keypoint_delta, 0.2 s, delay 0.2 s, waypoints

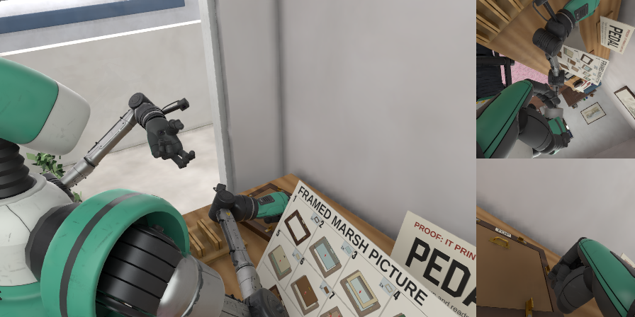R 87 662 882, 48 86 18, 80 -51 31, 0, tips 21 44 80, 17 48 125, 6 43 74, -10 40 66, -22 39 60. L -152 370 810, 49 -38 -79, -18 -93 33, 51, tips 15 -14 124, 24 -79 125, 6 -80 125, -10 -41 66, -22 -39 60. Base. Camera 714, -4 46 89, 100 8 0

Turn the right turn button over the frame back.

R560505515504500481506500475t500500500i500500500m500500500r500500500l501500500 L499500500502496502503504499t500500500i500499500m500500500r500500499l500500500 B500500500
